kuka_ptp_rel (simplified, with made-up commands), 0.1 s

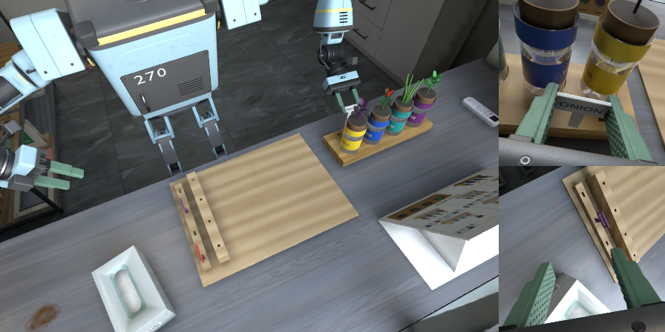R joints 46 75 -10 121 115 -89 54, 367 -313 284, 0 58 -81, 25 79 56, 56. L joints 39 108 -83 118 -85 -38 -12, 343 526 111, 89 -12 -45, -13 -99 1, 45. Torso joints 455. Base. Camera 905 -45 841, -55 18 -81, 40 91 -7

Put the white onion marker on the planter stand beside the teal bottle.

R: PTP_REL {A1 0.11, A2 -0.03, A3 -0.01, A4 -0.03, A5 0.01, A6 -0.06, A7 0.02}
L: PTP_REL {A1 -0.10, A2 0.23, A3 0.79, A4 -3.62, A5 -3.17, A6 1.21, A7 5.62}
L: GRIP(41.5)
